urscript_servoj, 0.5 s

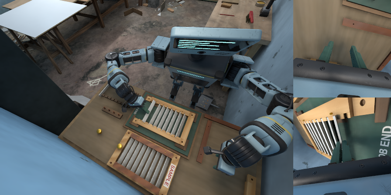R joints 122 62 -85 113 -62 63 48, 478 -176 930, 1 65 -76, -4 -76 -65, 4. L joints 147 31 -106 69 -70 95 -57, 618 243 1006, 1 0 -100, -100 5 -1, 45. Torso joints 330. Base. Camera 811 25 1675, -48 -28 -83, -42 91 -6
servoj([2.1251, 1.0772, -1.4794, 1.9685, -1.0749, 1.1043, 0.8370]) # right
rq_move(246) # right
servoj([2.5601, 0.5459, -1.8475, 1.2112, -1.2207, 1.6516, -0.9960]) # left
rq_move(150) # left
set_torso([0.330])
set_base([0.000, 0.000, 0.0000])

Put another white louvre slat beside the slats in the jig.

servoj([2.1103, 1.0748, -1.4905, 1.9986, -1.1229, 1.0546, 0.8700]) # right
rq_move(255) # right
set_base([0.000, 0.000, -0.0002])
